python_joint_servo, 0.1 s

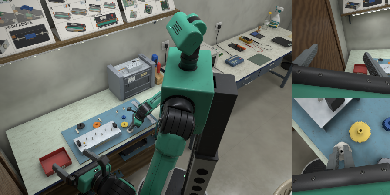R joints -9 40 -45 114 -2 -55 -132, 367 -196 43, 49 12 -86, 22 -98 -2, 12. L joints 11 27 62 134 91 -93 141, 398 465 623, 89 -45 -7, -44 -82 -38, 110. Torso joints 832. Base. Camera 101 849 1278, 11 -74 -66, -99 -17 2
right.servo_j([-0.165, 0.694, -0.788, 1.991, -0.038, -0.960, -2.312])
right.gripper.move(0.012)
left.servo_j([0.199, 0.467, 1.090, 2.341, 1.596, -1.622, 2.456])
left.gripper.move(0.110)
torso.move(0.832)
base.move(0.000, 0.000, 0.000)

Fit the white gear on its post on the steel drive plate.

right.servo_j([-0.153, 0.712, -0.785, 2.048, -0.015, -1.010, -2.314])
right.gripper.move(0.000)
